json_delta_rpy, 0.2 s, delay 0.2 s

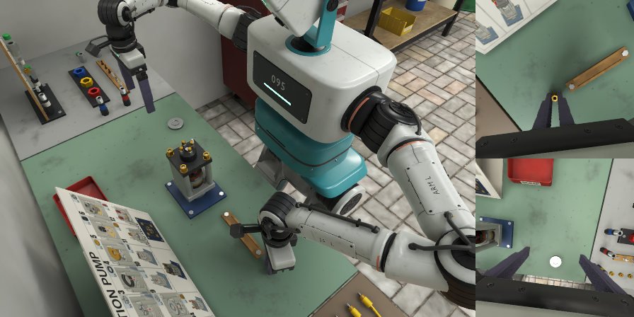R 378 -361 192, 0 0 -100, 4 -100 0, 128. L 329 235 19, 0 0 -100, -39 -92 0, 14. Base. Camera 574 458 815, -36 -54 -76, -82 57 -1

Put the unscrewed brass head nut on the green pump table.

{"left": {"grip": 0.23}}
